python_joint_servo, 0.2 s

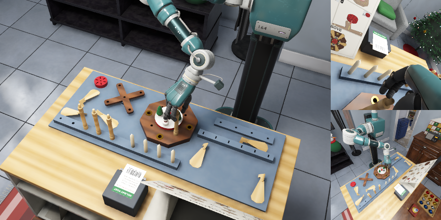R joints 112 49 -125 117 54 -73 102, 542 -197 965, 1 -3 -100, 90 -43 3, 32, tips 15 23 124, 24 70 125, 6 70 126, -10 40 62, -22 39 56. Torso joints 700. Base. Camera 1282 65 1948, -58 -25 -78, -40 92 1
arm.servo_j([1.953, 0.853, -2.178, 2.045, 0.948, -1.277, 1.787])
arm.gripper.move(0.032)
arm.move_thumb(0.015, 0.023, 0.124)
arm.move_index(0.024, 0.070, 0.125)
arm.move_middle(0.006, 0.070, 0.126)
arm.move_ring(-0.010, 0.040, 0.062)
arm.move_little(-0.022, 0.039, 0.056)
torso.move(0.700)
base.move(0.000, 0.000, 0.000)

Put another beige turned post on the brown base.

arm.servo_j([1.963, 0.855, -2.172, 2.046, 0.960, -1.283, 1.777])
arm.move_thumb(0.015, 0.022, 0.124)
arm.move_middle(0.006, 0.071, 0.126)
arm.move_ring(-0.010, 0.040, 0.066)
arm.move_little(-0.021, 0.039, 0.057)
